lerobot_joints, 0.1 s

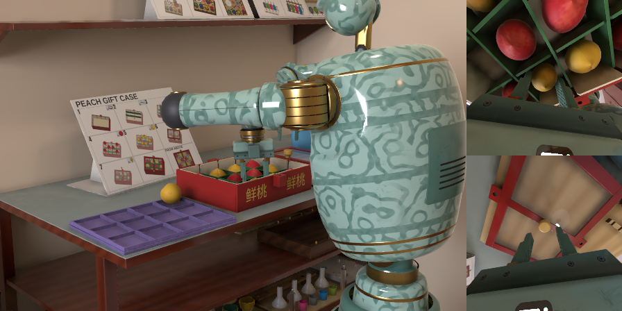R joints 112 41 -109 68 -108 96 -139, 626 -332 98, 0 0 -100, -71 -70 0, 46. L joints 97 24 -95 112 118 -103 77, 414 57 50, -8 0 -100, -69 -72 6, 49. Torso joints 225. Base. Camera -762 1310 523, 69 -69 -22, -70 -71 0
{"right_j1.pos": 111.6, "right_j2.pos": 40.8, "right_j3.pos": -109.0, "right_j4.pos": 67.5, "right_j5.pos": -107.9, "right_j6.pos": 95.8, "right_j7.pos": -138.7, "right_grip.pos": 42, "left_j1.pos": 96.8, "left_j2.pos": 24.1, "left_j3.pos": -95.3, "left_j4.pos": 112.4, "left_j5.pos": 118.4, "left_j6.pos": -102.6, "left_j7.pos": 76.7, "left_grip.pos": 44, "t1.pos": 225.4, "forward.pos": 0.0, "left.pos": 0.0, "turn_left.pos": 0.0}

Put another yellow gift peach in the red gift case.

{"right_j1.pos": 111.5, "right_j2.pos": 40.8, "right_j3.pos": -109.0, "right_j4.pos": 67.4, "right_j5.pos": -107.9, "right_j6.pos": 95.9, "right_j7.pos": -138.7, "right_grip.pos": 42, "left_j1.pos": 96.7, "left_j2.pos": 24.2, "left_j3.pos": -95.3, "left_j4.pos": 112.4, "left_j5.pos": 118.3, "left_j6.pos": -102.6, "left_j7.pos": 76.6, "left_grip.pos": 42, "t1.pos": 225.4, "forward.pos": -0.1, "left.pos": 0.0, "turn_left.pos": 0.0}
